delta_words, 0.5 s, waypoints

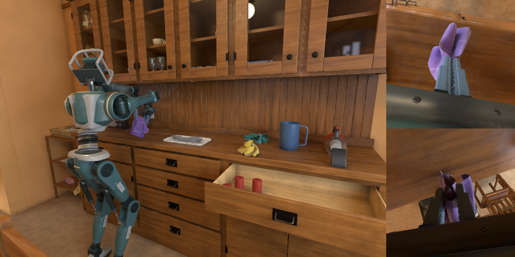R -406 288 1758, -5 89 -44, 87 -18 -46, 19. L -461 223 1663, 0 100 0, -83 0 55, 2. Base. Camera 599, -1 20 98, 100 3 0

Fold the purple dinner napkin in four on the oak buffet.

R right 0 tipaway 0 close 7 L right 0 tipaway 0 close 2 B500500500
